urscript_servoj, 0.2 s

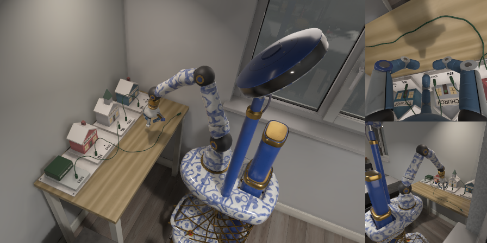R joints 22 24 19 113 -18 36 -37, 516 -59 116, 16 -6 -98, 69 72 7, 30, tips 0 -23 133, 20 11 133, -20 12 133. Torso joints 515. Base. Camera -133 962 1277, 29 -67 -68, -88 -47 9
servoj([0.3822, 0.4227, 0.3376, 1.9677, -0.3222, 0.6283, -0.6381])
rq_move(201)
set_thumb([0.000, -0.023, 0.133])
set_index([0.020, 0.011, 0.133])
set_middle([-0.020, 0.012, 0.133])
set_torso([0.515])
set_base([0.000, 0.000, 0.0000])

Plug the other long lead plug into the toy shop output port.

servoj([0.4161, 0.4509, 0.2924, 1.9307, -0.3955, 0.7151, -0.7326])
set_middle([-0.021, 0.012, 0.132])
set_base([0.000, 0.000, -0.0001])
